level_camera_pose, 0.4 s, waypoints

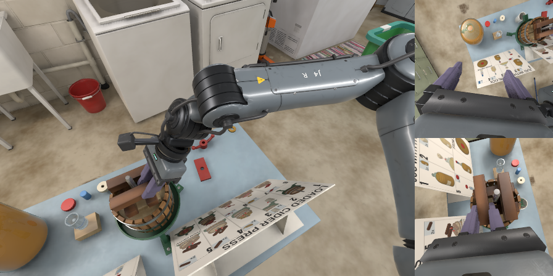R -142 424 176, -52 80 -29, -48 0 88, 25. L -520 143 -45, 1 98 22, 100 -1 0, 94. Base. Head -29 53. Camera 706, 0 80 60, 100 0 0
R465606294448580471452500588025 L370536239501598522600499500094 B500500500 E500500

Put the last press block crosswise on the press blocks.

R464609294448580471452500588040 E501500
